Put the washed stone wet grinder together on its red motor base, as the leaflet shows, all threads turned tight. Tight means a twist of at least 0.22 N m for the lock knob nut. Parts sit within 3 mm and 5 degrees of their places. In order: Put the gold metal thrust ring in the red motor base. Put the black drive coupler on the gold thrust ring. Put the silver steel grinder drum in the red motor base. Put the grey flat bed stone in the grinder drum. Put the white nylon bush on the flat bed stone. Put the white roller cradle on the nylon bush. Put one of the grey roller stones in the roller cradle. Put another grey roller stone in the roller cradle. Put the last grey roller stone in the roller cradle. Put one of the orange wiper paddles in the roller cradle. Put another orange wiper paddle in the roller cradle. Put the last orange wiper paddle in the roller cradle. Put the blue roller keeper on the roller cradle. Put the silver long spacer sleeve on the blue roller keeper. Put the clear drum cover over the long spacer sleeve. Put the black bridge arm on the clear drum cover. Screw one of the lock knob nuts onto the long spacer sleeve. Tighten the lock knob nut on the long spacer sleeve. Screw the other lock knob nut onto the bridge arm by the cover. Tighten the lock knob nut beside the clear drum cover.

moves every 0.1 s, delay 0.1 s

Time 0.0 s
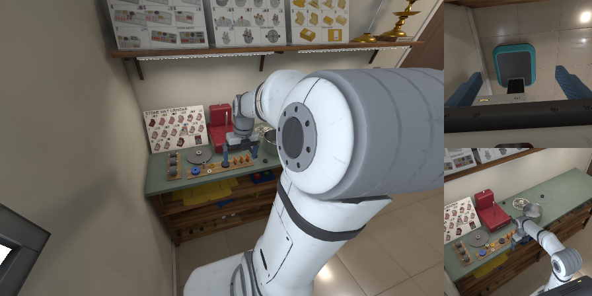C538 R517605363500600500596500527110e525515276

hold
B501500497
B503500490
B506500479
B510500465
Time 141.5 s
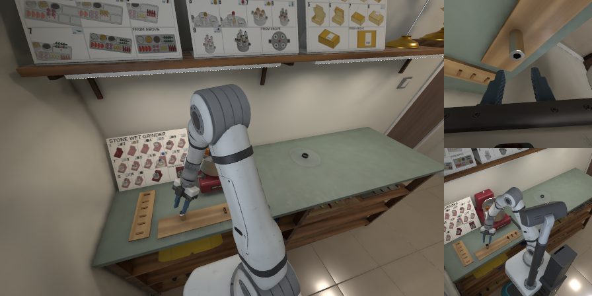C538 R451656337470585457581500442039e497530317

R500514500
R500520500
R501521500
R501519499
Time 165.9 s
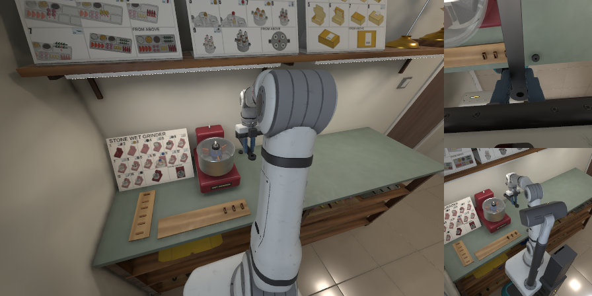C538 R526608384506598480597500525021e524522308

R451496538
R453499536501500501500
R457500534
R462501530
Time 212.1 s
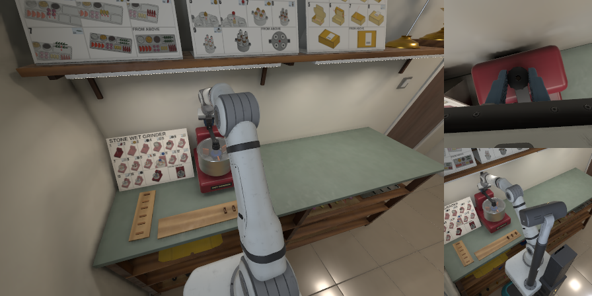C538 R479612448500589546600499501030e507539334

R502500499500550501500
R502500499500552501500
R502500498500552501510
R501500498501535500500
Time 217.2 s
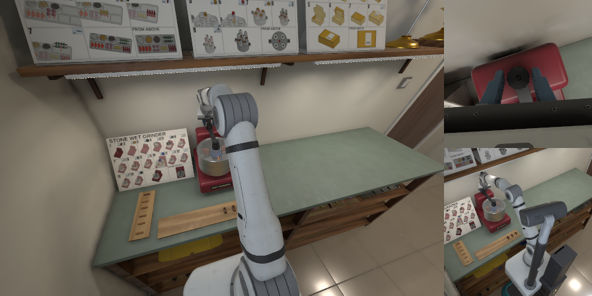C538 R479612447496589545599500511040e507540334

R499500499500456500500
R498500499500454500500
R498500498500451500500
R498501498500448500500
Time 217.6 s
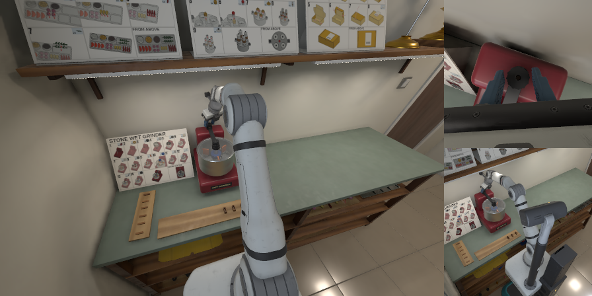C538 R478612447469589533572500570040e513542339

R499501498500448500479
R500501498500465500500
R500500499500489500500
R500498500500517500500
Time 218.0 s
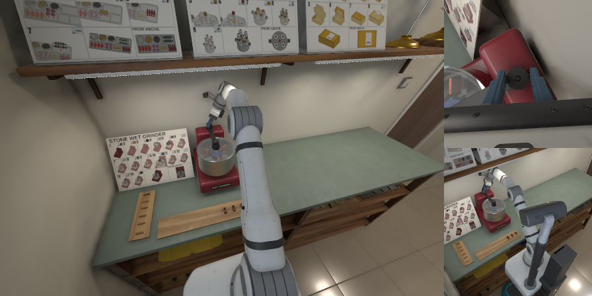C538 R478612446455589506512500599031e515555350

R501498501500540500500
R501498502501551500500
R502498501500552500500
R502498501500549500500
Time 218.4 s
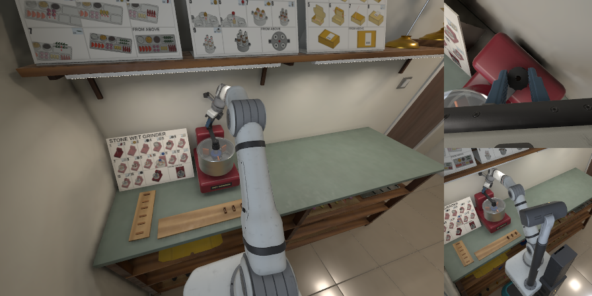C538 R478612447463589526556499583029e514545342

R502498500500545500500
R502498500500543501500
R502498499500543501500
R502498499500543500500
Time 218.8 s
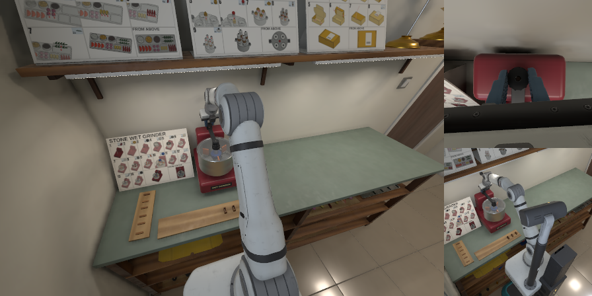C538 R479612448488589544596499528029e509539334

R502499499500546501500
R502499498500549501500
R502499498501551500500
R502499497501553500500
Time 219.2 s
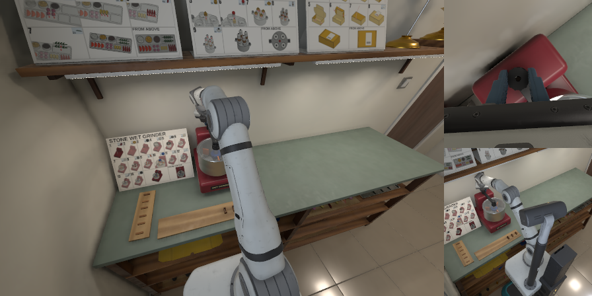C538 R480612447519589541592499460029e501544337

R501499497501540500500
R500499497501518500500
R500499498
hold
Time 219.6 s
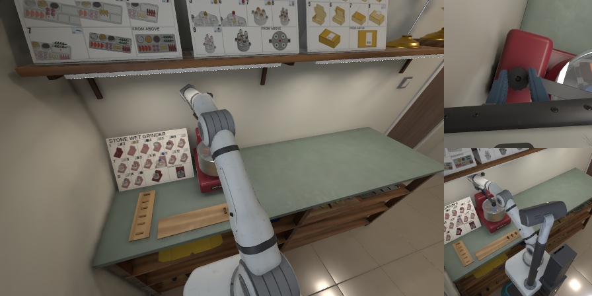C538 R480612447538589526558499418029e494556346

R500499499500500500500
hold
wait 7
R500499499500499500512
R500498499500494500500
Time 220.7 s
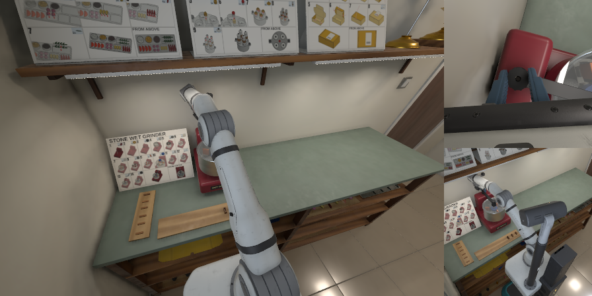C538 R480612447537589526558499418029e494556346

R499498500500476500500
R499499500500457500500
R499499500500450501500
R498499500500449501500
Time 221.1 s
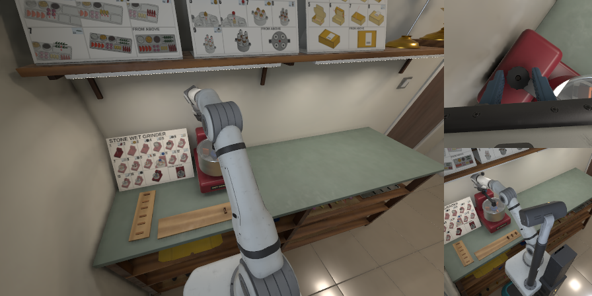C538 R480612447523589539587499451041e498548340

R498500501500452500500
R498499500500456500500
R498499500500457500500
R499499500500457500500
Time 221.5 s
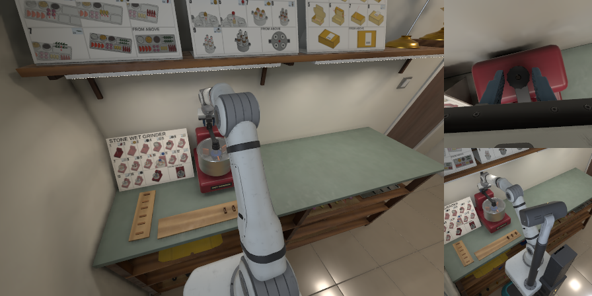C538 R479612447492589544598500519041e507539334

R499500499500457500500
R498500499500454500500
R498500498500450500500
R499501498500448500500
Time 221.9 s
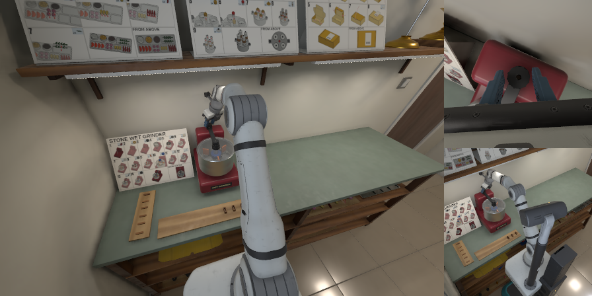C538 R478612447466589529565500576041e513542339

R499501498500448500479
R499501498500465500500
R500501499500489500500
R500498499500517500500
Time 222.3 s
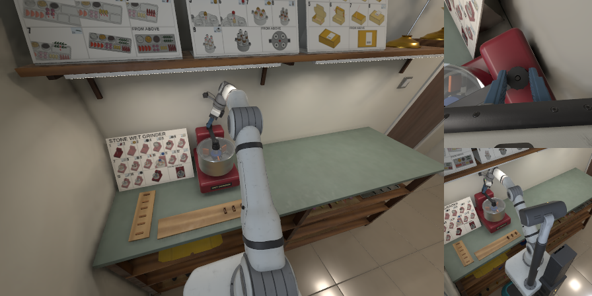C538 R478612446455589505511500599029e515555350

R501498501500540500500
R501498501500551500500
R502498501500552500500
R502498501500549500500
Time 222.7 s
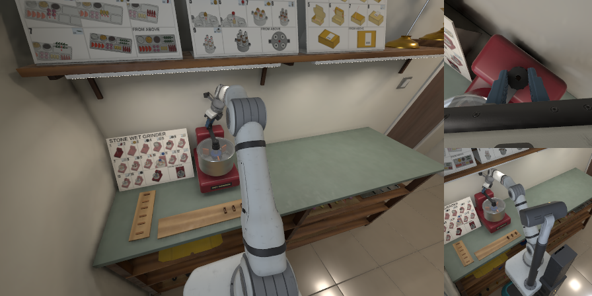C538 R478612447466589529564500577029e514545342

R502498500500545500500
R502498500501543500500
R503498500501543500500
R503498499501543500500
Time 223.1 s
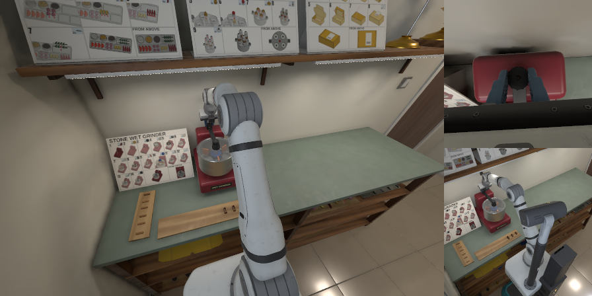C538 R479612447492589544598499520029e509539334

R503498499501546500500
R503499498501549500500
R503499498501551500500
R503499497501553500500
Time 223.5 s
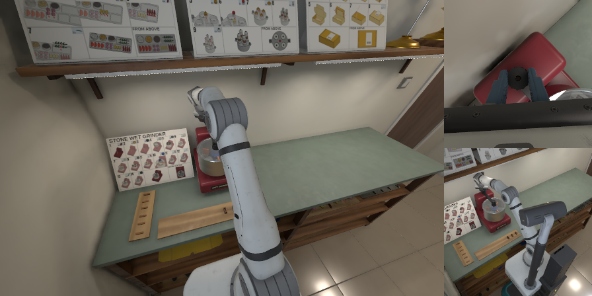C538 R480612447522589539588499452029e501544337

R502499497501540500500
R501499497501518500500
hold
hold
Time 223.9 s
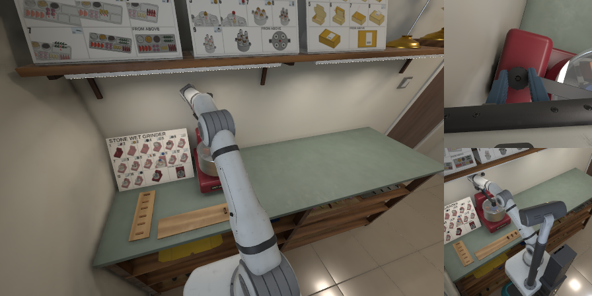C538 R480612447538589526557500418029e494556346

R500499499500500500500
hold
hold
hold
hold
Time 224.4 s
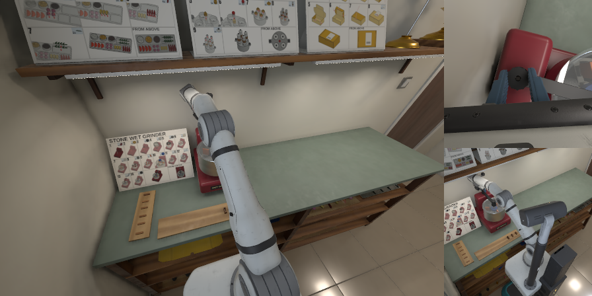C538 R480612447538589526557500418029e494557346

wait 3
R500499499500499500512
R500499499500494500500
R500498500500475500500
R499498500500457500500
R499498499500450500500
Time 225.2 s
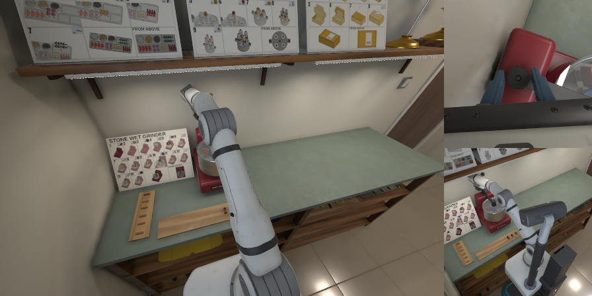C538 R480612447533589531570499429041e496552343

R498499500500449501500
R498500501500452501500
R499499501500455500500
R498499500500457500500
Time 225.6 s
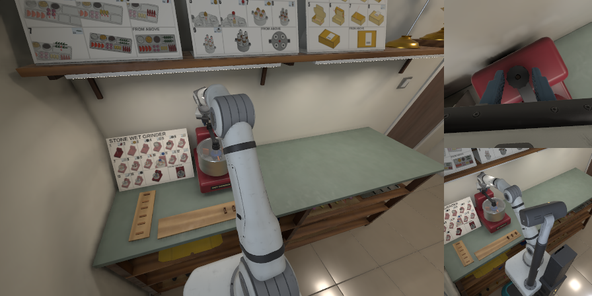C538 R479612447503589545600500495041e505540334

R498500500500457500500
R499501499500457500500
R499500499500454500500
R498500499500450500500
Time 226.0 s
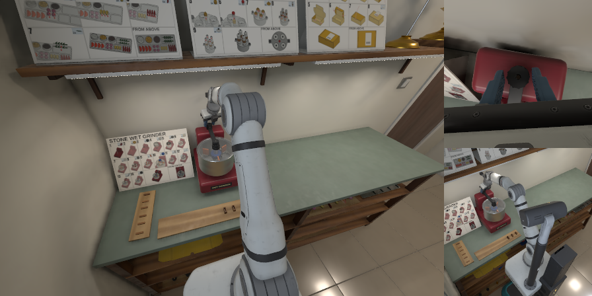C538 R479612447475589538583500556041e512540336

R498501498500448500500
R499501498500449500479
R499500498500465500500
R500500499500489500500
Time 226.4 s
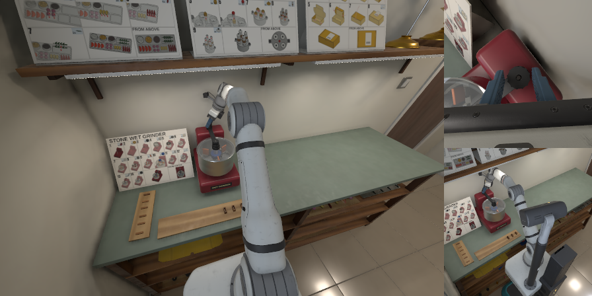C538 R478612446456589510522500598041e515552348

R500499499500517500500
R501499501500540500500
R501499501500550500500
R502499501500552500500
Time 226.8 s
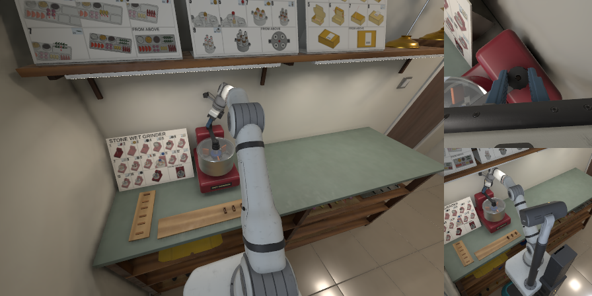C538 R478612447459589518539500592029e515549346

R502499501500550500500
R503499500500546500500
R503499500501543500500
R503499499501543500500
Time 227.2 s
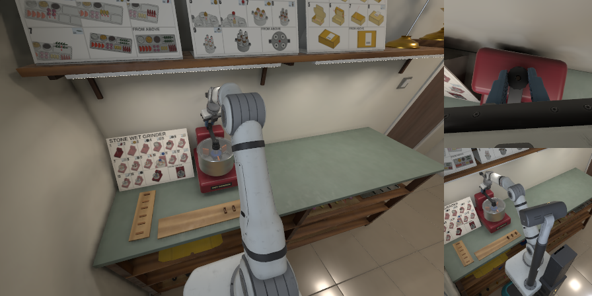C538 R479612447481589541591500542029e510540335

R503499499501543500500
R503499499500546500500
R503499498500549500500
R503499498501552500500
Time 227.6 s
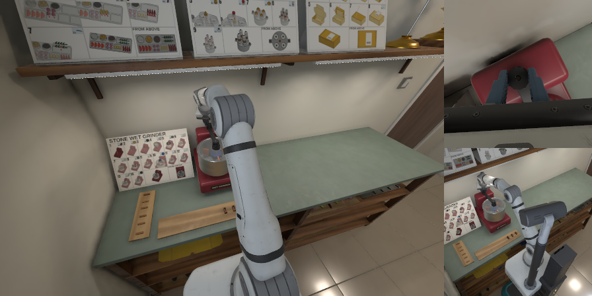C538 R480612447510589544598499478029e503542335

R503499497501553500500
R502499497501540500500
R502499497501518500500
R501499498501505500500
